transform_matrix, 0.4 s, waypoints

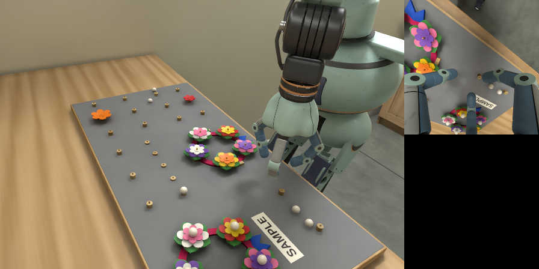R 384 252 69, 1 0 -100, -8 100 0, 48, tips 0 -37 139, 25 14 133, -26 15 133. Base. Camera 752 558 437, -44 -70 -56, -86 50 5
matrix: -0.997 -0.075 0.005 0.384 -0.075 0.997 -0.002 0.252 -0.005 -0.003 -1.000 0.069; gripper: 0.048; thumb: 0.000 -0.037 0.139; index: 0.025 0.014 0.133; middle: -0.026 0.015 0.133
base: 0.000 0.000 0.000

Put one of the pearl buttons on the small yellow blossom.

matrix: -0.996 -0.087 0.009 0.388 -0.087 0.996 0.002 0.279 -0.009 0.002 -1.000 0.061; gripper: 0.043; thumb: 0.000 -0.034 0.137; index: 0.024 0.014 0.133; middle: -0.024 0.014 0.133
